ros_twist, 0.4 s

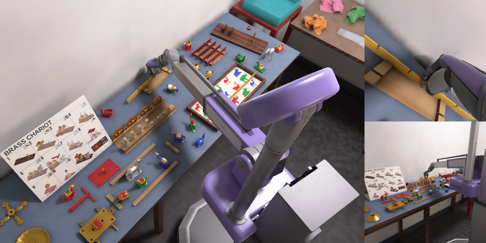R 899 -6 39, 0 0 -100, 91 42 0, 0, tips 15 41 122, 23 54 121, 5 53 124, -8 29 71, -16 29 63. Base. Camera -230 609 1405, 46 -35 -82, -54 -84 5

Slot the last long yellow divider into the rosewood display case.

twist: {linear: {x: -0.009, y: -0.005, z: 0.144}, angular: {x: 0.00, y: 0.00, z: 0.00}}
gripper: {position: 0.000}
thumb: {thumb_x: 0.000, thumb_y: 0.000, thumb_z: 0.000}
index: {index_x: 0.000, index_y: 0.000, index_z: 0.000}
middle: {middle_x: 0.000, middle_y: 0.000, middle_z: 0.000}
ring: {ring_x: 0.000, ring_y: 0.000, ring_z: 0.000}
little: {little_x: 0.000, little_y: 0.000, little_z: 0.000}
cmd_vel: {linear: {x: 0.000, y: 0.000}, angular: {z: 0.000}}
